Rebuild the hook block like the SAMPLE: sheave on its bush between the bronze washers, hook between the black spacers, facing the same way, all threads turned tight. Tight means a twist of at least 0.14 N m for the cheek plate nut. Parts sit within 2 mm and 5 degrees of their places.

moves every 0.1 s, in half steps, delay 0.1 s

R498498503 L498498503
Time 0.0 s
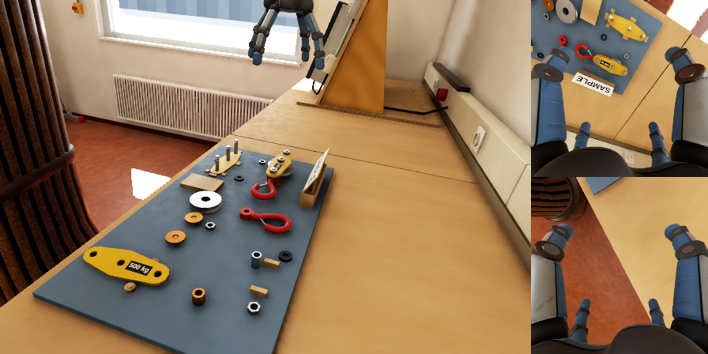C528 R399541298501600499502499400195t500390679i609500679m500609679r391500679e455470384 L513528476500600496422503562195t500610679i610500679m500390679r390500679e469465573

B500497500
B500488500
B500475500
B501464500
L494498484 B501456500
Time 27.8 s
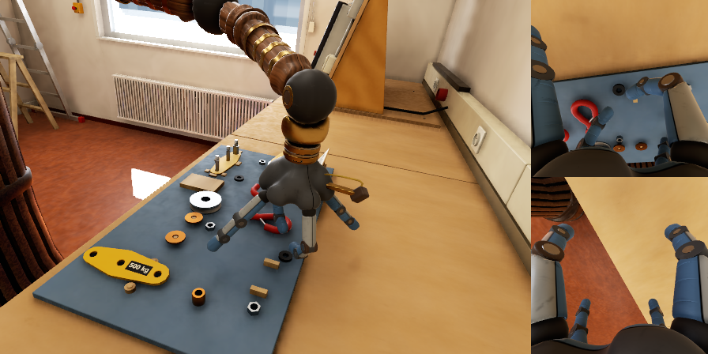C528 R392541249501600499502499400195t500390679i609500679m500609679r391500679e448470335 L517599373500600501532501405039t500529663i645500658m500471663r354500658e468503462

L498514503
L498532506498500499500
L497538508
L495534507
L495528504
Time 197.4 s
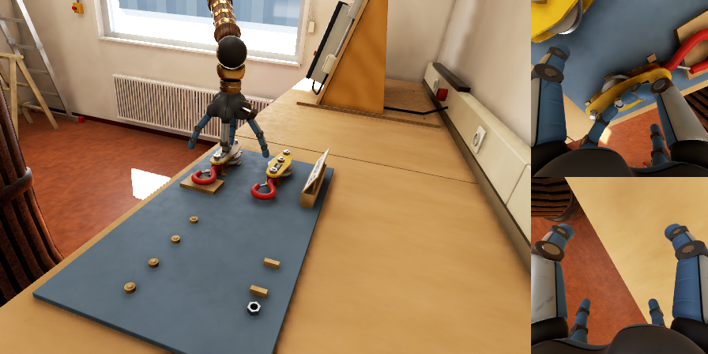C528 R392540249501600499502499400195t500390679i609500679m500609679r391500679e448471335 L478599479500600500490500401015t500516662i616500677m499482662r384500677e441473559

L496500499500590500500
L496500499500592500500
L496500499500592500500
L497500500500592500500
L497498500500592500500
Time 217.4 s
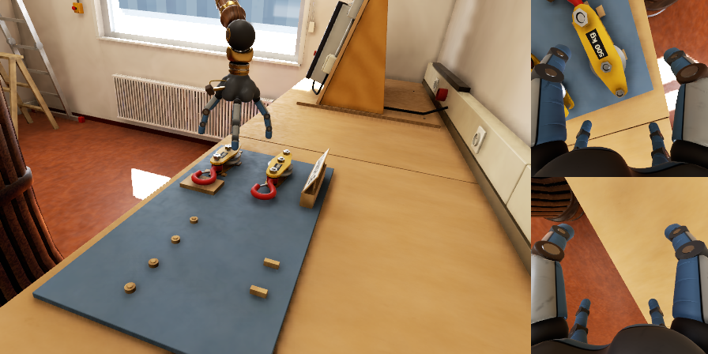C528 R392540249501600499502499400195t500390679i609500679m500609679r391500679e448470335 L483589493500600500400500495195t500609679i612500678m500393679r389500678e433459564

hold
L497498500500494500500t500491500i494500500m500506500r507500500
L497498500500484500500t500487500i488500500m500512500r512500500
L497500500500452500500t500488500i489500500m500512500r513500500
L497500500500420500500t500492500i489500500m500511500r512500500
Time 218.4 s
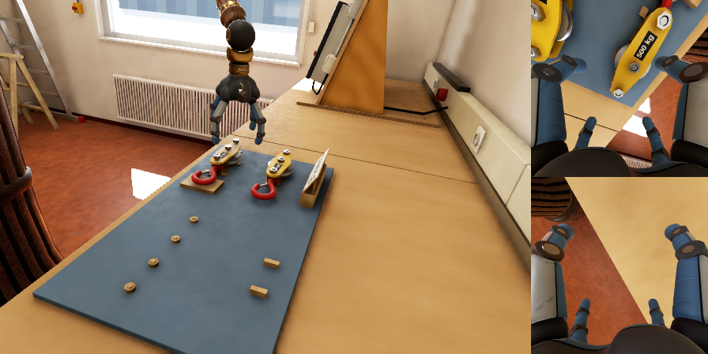C528 R392540249501600499502499400195t500390679i609500679m500609679r391500679e448470335 L483589493499600500450500413156t500591679i586500679m500415679r416500679e434458563

L497498500500408500500t500492500i489500500m500511500r512500500
L497498500501406498500t500491500i489500500m500512500r512500500e507494490
L497498500501406498500t500491500i489500500m500512500r512500500
L497498498500406500500t500491500i488500500m500512500r512500500
L496500499500406500500t500491500i488500500m500512500r512500500
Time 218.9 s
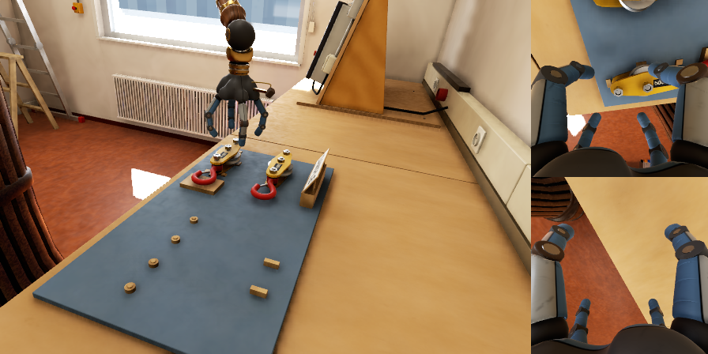C528 R392541249501600499502499400195t500390679i609500679m500609679r391500679e448471335 L483589493500600500538500407126t500577679i570500679m500432679r434500679e434457562

L497500500500406500500t500490500i488500500m500512500r512500500
L497498500500406500500t500489500i488500500m500512500r512500500
L498498499502408501500t500488500i487500500m500513500r512500500
L498498499502408501500t500488500i487500500m500513500r512500500
L498498499501406498500t500488500i487500500m500513500r512500500
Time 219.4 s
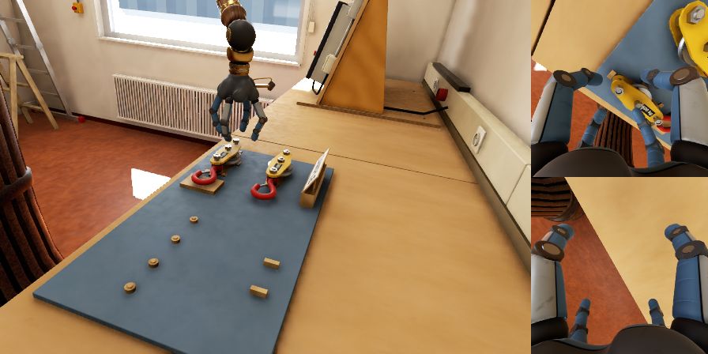C528 R392540249501600499502499400195t500390679i609500679m500609679r391500679e448471335 L483589493499600500596501472092t500561679i552500679m500449679r452500679e434456562

L497498500501406498500t500487500i487500500m500513500r512500500
L497498500500406500500t500487500i487500500m500513500r512500500
L497498500500406500500t500487500i487500500m500513500r512500500e508494489
L497498500503406500500t500487500i487500500m500513500r512500500
L497498500502412501500t500487500i493500500m500507500r506500500
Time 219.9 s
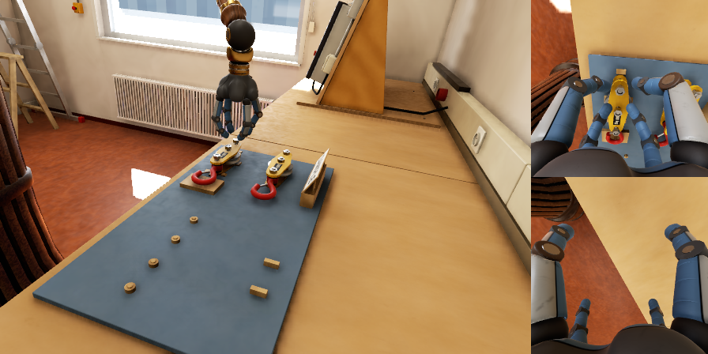C528 R392540249501600499502499400195t500390679i609500679m500609679r391500679e448471335 L483589493499600500581501559054t500541679i533500680m500468680r469500679e435454561

L499496502500446500500t500487500i493500499m500506499r506500500e500508503
L499494504t500493500i497500499r502500500e496518512
L499496504501498498500t500497498i491500497m500508497r508500497
Lt500497500i498500500m500502500r501500500
Lt500498499i498500499m500502499r502500499
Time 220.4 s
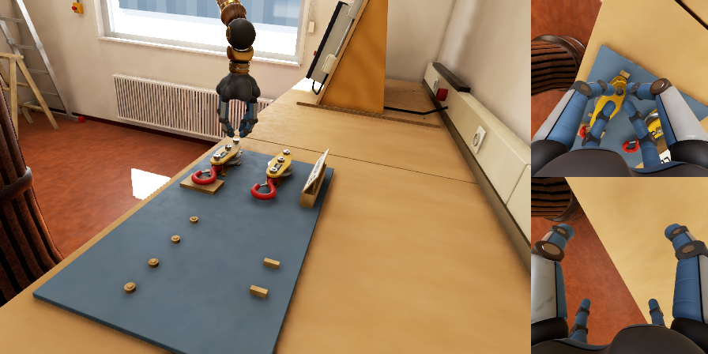C528 R392540249501600499502499400195t500390679i609500679m500609679r391500679e448470335 L483589494500600500556500583031t500528678i523500678m500478678r477500678e434454561

Lt500495499i497500498m500504498r504500498
L497502498t500498500i501500500m500498500r499500500
L494514498t500499500i499500500m500501500r501500500e502536511
L494528498t500498499i496500499m500504499r504500499e501560520
L496530499t500496498i493500497m500507497r507500497e506554512
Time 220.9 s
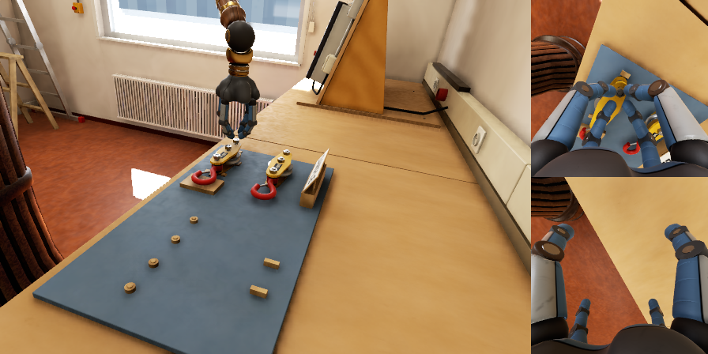C528 R392541249501600499502499400195t500390679i609500679m500609679r391500679e448471335 L483591494500600500557500582026t500524678i522500678m500478678r479500678e434457562

L497524500t500500501i501500500m500499500r499500500e509530501
L498514499i505500502m500494502r494500502e508512496
Li507500503r493501503
Li504500502
Lr499500501
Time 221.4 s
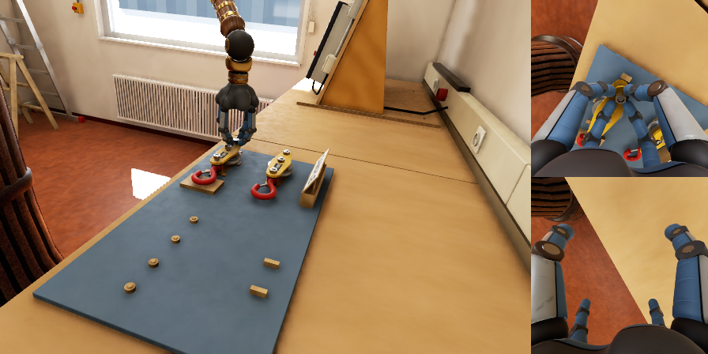C528 R392540249501600499502499400195t500390679i609500679m500609679r391500679e448471335 L482596494500600500557500582027t500524679i523500678m500477678r477500678e435464564

Lt500497500i498500500m500501501r502500500
L499498502500502500500t500495500i495500500m500504501r505500500
L499498502500504500500t500495500r505500500
L499498502500504500500t500495500i495500500m500506500r505500500
L498498499500504500500t500499500i495500500m500506500r506500500
L498498499500506500500i495500500m500506499r501500499
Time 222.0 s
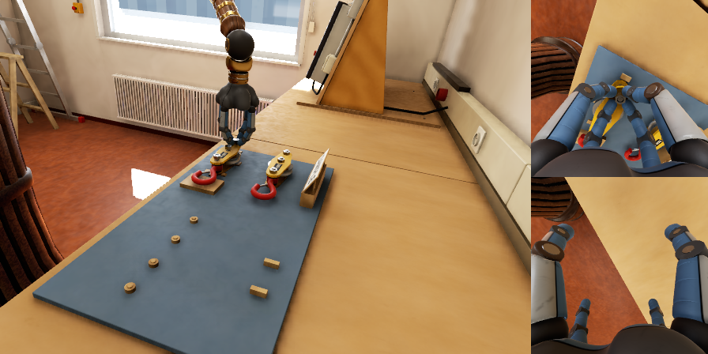C528 R392540249501600499502499400195t500390679i609500679m500609679r391500679e448471335 L483596494500600500559500581020t500519679i519500679m500480679r480500679e435464564

L497500500500512500500i499500500m500504499
L497500500500542500500t500493497i493500496m500507496r508500496
L497500500500574500500t500488494i487500492m500513492r515500492
L498500499500588500500t500485492i482500489m501518489r520500490
L498498499500590500500r518501490
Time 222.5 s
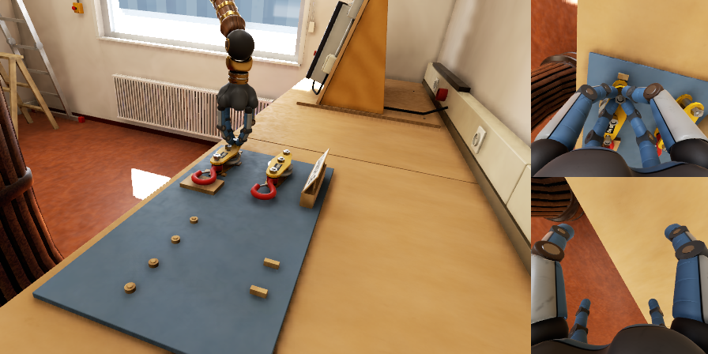C528 R392541249501600499502499400195t500390679i609500679m500609679r391500679e448471335 L483596494500600500582500558015t500519679i517500679m499484679r482500679e435464564

L497498498499590502500
L497498498499592502500
L497496498500592500500t500487493r517502491
L497496498500594500500
L497498498499594502500
